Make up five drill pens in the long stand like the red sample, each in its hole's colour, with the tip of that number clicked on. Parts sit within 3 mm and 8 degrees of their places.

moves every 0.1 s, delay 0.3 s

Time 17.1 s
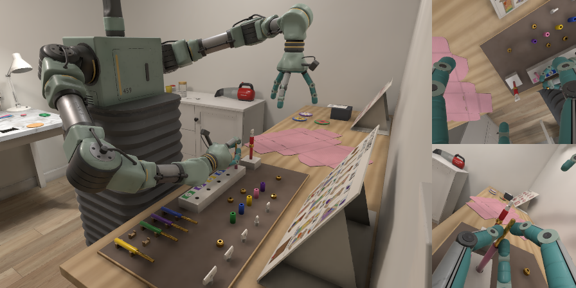C521 R516587474557498582582499443014t500491647i515509646m485509646e432561384 L558544472500600500445500416142t500582647i571459647m429459647e534489539

R499500501i500498501m501498501
Ri500495500m501495500
Ri499492499m502493499
Ri498491498m502491498
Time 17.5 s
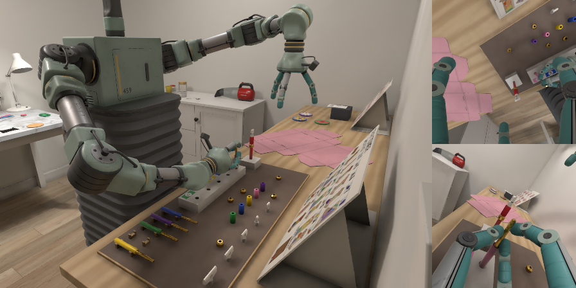C521 R516589474557498582582499442015t500492647i515511647m485511647e432562385 L558543472500600500445500416142t500582647i571459647m429459647e534489539

hold
hold
R498499500
hold
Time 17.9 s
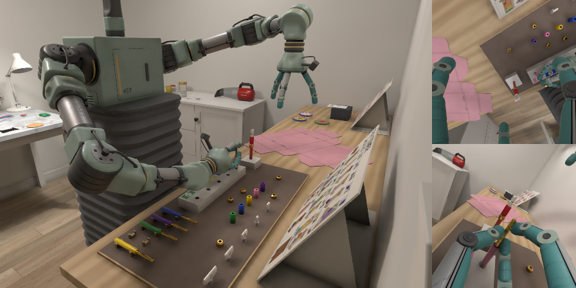C521 R516589474557498582582499442014t500491647i515510648m485510648e432562385 L558543472500600500445500416142t500582647i571459647m429459647e534489539

hold
R498498500t500504498i500500499m500500499
Rt500501500i500501500m500499500
Rt500498500i501501500m499501500
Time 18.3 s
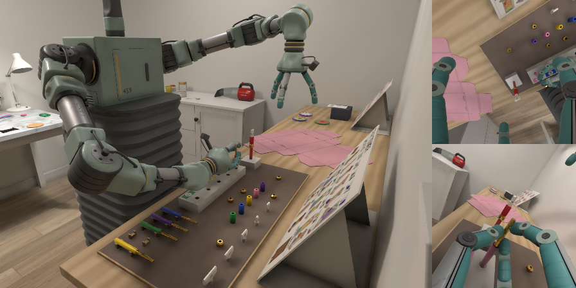C521 R515589474557498582582499443014t500491647i515509648m485509648e432562385 L558543472500600500445500416142t500582647i571459647m429459647e534489539

R498498498t500497500i503500500m497500500
R493497491t500496500i504501500m496501500
R487496483500501501500t500489499i507503499m493503499
R483493477499504506500t500489499i505502499m495502499
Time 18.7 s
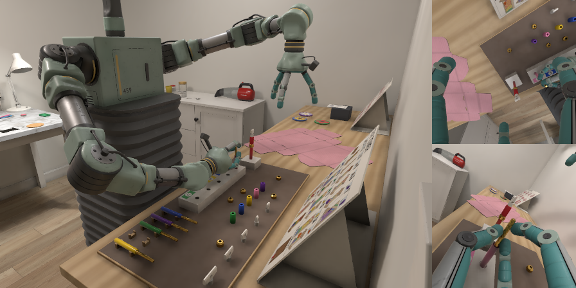C521 R515589474557498582582499443018t500488647i516511647m484511648e431562385 L558544472500600500445500416142t500582647i571459647m429459647e534489539

R481491475498508511500t500492499i501500499m498500499
R482489475497511515500m501499500
R483491475497513518500i498498500
R484493476497513519500m502499500
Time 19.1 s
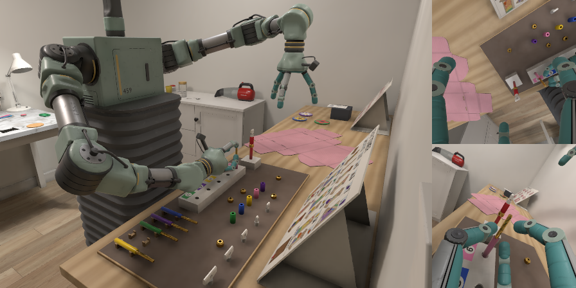C521 R510587466562504578578505438032t500478646i521513646m479512647e425560379 L558544472500600500445500416142t500582647i571459647m429459647e534489539

R484495475497513519500t500501500
R484496475496513519500
R484497475496514519500
R485498475496514519500
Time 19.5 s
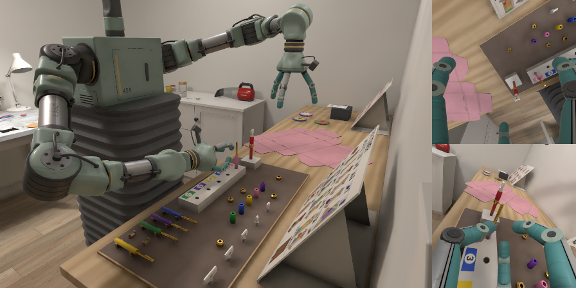C521 R506586458570520569567517428029t500478646i519511646m481511647e411560374 L558543472500600500445500416142t500582647i571459647m429459647e534489539

R485499475497514519500
R486500475497513519500
R486500475497513519500
R487500475497513519500
